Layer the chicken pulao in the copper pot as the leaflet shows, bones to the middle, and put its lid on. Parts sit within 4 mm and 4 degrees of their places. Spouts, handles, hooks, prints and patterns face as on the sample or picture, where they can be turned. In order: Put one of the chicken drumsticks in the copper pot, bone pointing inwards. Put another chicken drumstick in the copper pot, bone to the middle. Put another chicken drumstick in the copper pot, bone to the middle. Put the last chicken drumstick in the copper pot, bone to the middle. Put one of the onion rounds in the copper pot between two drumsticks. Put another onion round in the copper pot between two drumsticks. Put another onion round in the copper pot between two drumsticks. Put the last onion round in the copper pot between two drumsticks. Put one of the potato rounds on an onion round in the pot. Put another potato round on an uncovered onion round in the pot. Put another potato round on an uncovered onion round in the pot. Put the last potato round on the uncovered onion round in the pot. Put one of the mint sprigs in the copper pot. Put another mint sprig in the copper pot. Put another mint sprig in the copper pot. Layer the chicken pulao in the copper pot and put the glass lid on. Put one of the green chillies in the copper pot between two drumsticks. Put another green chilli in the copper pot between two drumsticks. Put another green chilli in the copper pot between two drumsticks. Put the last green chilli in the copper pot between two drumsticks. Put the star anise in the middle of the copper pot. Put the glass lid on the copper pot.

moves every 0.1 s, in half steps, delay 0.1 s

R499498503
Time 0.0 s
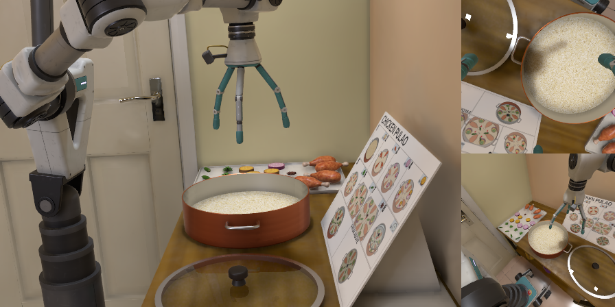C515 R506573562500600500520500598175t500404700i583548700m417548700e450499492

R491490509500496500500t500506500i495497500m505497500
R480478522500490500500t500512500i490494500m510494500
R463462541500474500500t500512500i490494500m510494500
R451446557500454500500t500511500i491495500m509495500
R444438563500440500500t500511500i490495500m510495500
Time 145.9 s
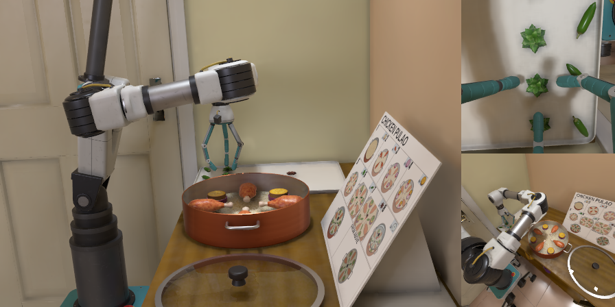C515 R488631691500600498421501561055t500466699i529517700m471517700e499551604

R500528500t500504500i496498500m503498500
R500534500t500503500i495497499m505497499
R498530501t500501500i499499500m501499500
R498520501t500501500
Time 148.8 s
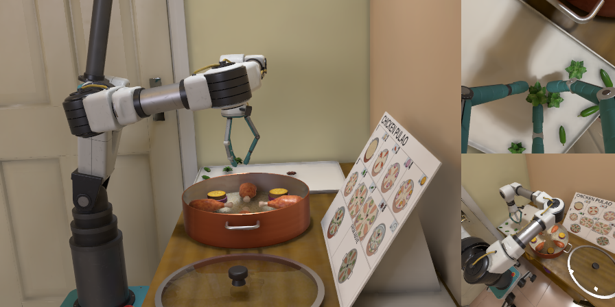C515 R501621664500600499400500491028t500478699i517510699m482510699e494550576

R529480433500430500500
R529482433500430500500e475500438
R530482435499428498500e474500441
R528482434499428498500
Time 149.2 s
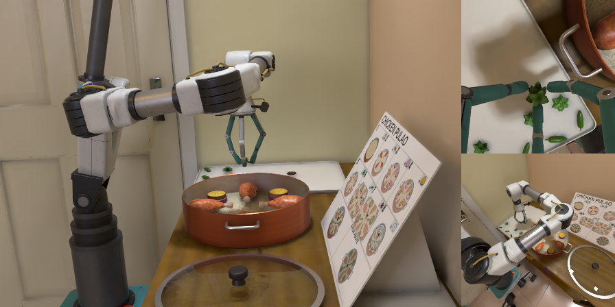C515 R506618652501600500413500451029t500478699i517510699m482510699e490550565

R528482434499428498500
R529484433500428500500
R529486433500428500500
R529486433499428498500
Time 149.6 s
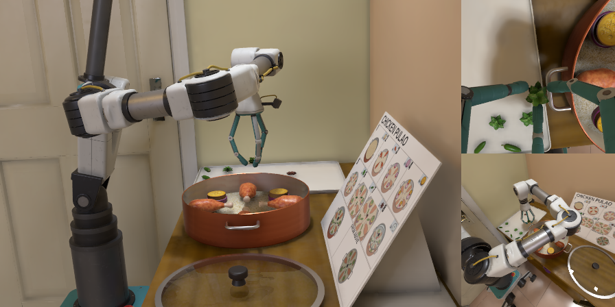C515 R511615640501600500442501419029t500478699i517510699m482510699e485552555

R529486433499428498500
R531488432499428498500
R532490430499430498500
R531492428497430499500
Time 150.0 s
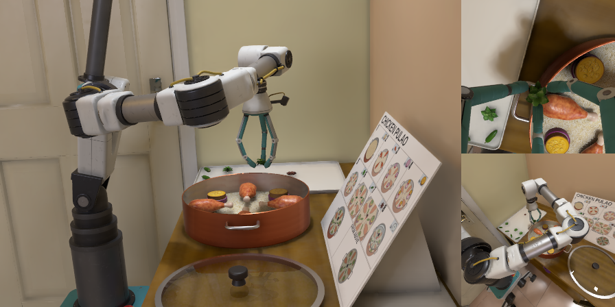C515 R517613628502600501481501402029t500478699i517510699m482510699e480553547

R532494422497438499500
R534498421499446498500
R530504431500462500500e467508461
R523510446500478500500
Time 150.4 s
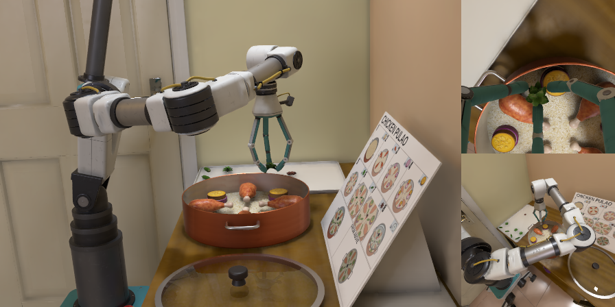C515 R523613614502600501514501401029t500478699i517511699m482510699e474555540

R514512467
R507510484499496498500
R503506496
hold
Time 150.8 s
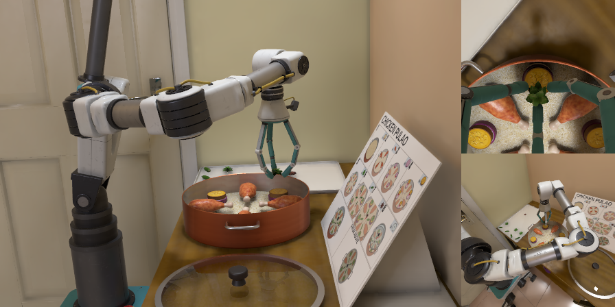C515 R525615610502600501519501402029t500478699i517510699m482510699e472556538

hold
hold
R497508504
R497518504
R499532503
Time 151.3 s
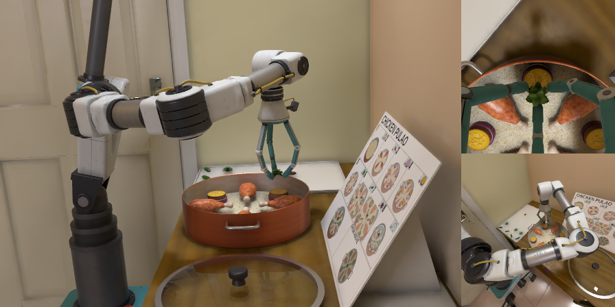C515 R525616610502600501519501402029t500478699i517510699m482510699e472557538

R501538502500498500500
R501538502
R499530503
R497520504
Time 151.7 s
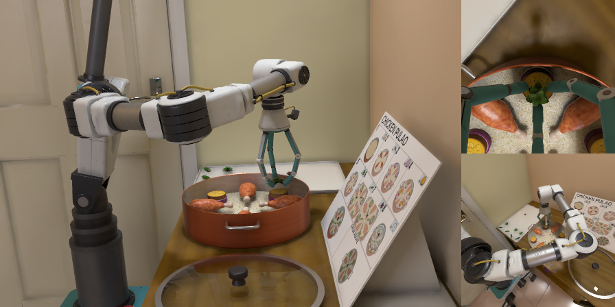C515 R525623610502600501519501402029t500478699i517510699m482510699e472560538

R497510504
hold
R498500501
hold
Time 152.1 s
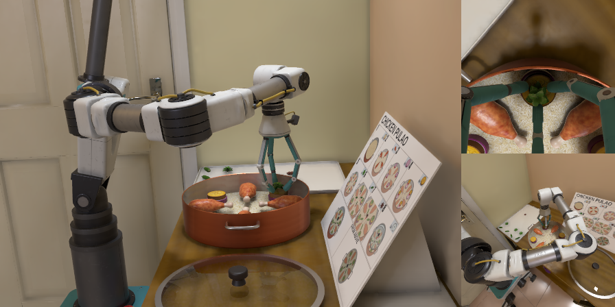C515 R525625610502600501520501402029t500478699i517511699m482510699e472560538

hold
hold
hold
Rt500499500i501500500m499501500
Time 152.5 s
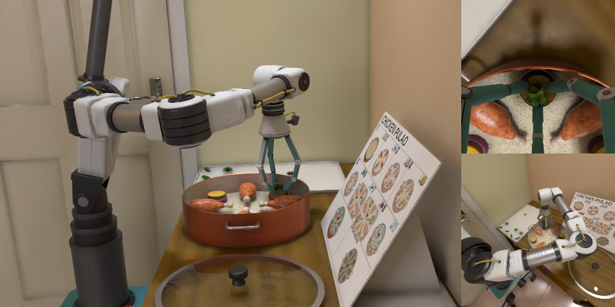C515 R525625610502600501520501402029t500478699i517511699m482510699e472561537

Rt500498500i503501500m497502500
Rt500497500i504502500m496503500
hold
Rm499501500
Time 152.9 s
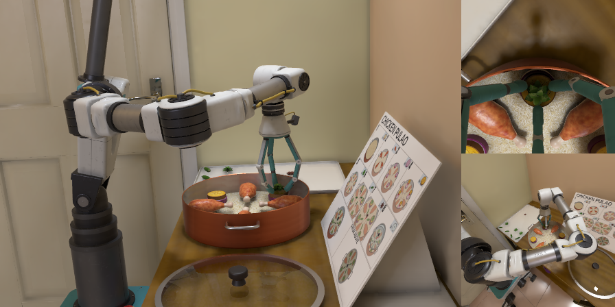C515 R525625610502600501520501402036t500475699i521512699m478512699e472561537

hold
hold
hold
R499496503t500497500i503502500m497501500
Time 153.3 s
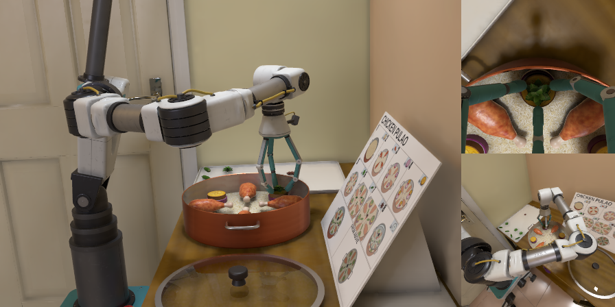C515 R525625610502600501520501402037t500475699i521512699m478513699e472561537

hold
R499494503m498501500
R498492501
R497484502
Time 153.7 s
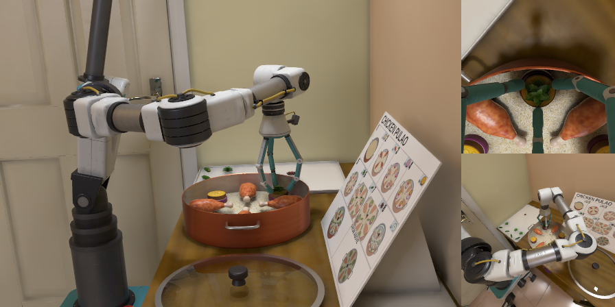C515 R525625610502600501520501402043t500472699i524514699m476514699e472560538

R497472504
R496450509
R492434518500502500500
R481438552500510500500
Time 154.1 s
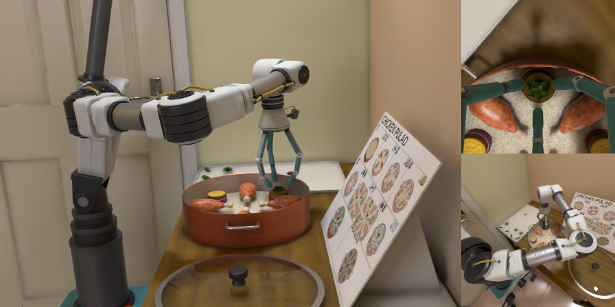C515 R525618611502600501519501402043t500472699i524514699m476514699e473558538

R468452586500518500500e537472546
R460474614499530503500e547474561
R454488624499540503500e552482569
R453502625501548502500e551490575
